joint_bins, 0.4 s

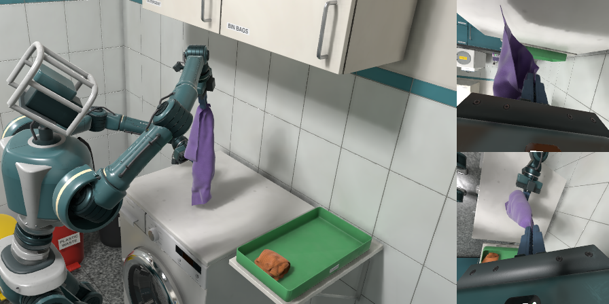R joints 137 15 -111 61 -52 84 99, 548 -64 1278, 33 21 -92, 76 52 39, 3. L joints 84 25 -98 63 -16 45 -92, 600 -17 990, 10 -94 -33, 99 8 6, 2. Torso joints 380. Base. Camera -374 -1211 1854, 60 66 -46, 76 -65 6

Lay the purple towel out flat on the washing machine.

125 137 129 141 115 125 53 13 171 139 92 154 98 116 167 0 128 128 128 128
